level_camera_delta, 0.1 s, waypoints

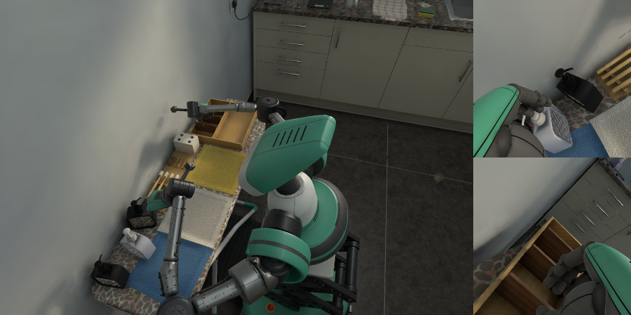R -218 1052 1146, 6 99 11, 17 -12 98, 21, tips 15 29 124, 21 65 125, 4 65 125, -13 66 122, -28 68 109. L -289 911 542, 0 100 0, 95 0 -30, 96, tips 15 12 123, 21 -106 124, 4 -106 125, -13 -107 122, -28 -104 102. Base. Camera 1903, -4 76 65, 100 5 0

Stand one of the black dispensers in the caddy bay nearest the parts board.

R500480495500503499503t500500500i500501500m500502500r500501500l500501500 L500500500
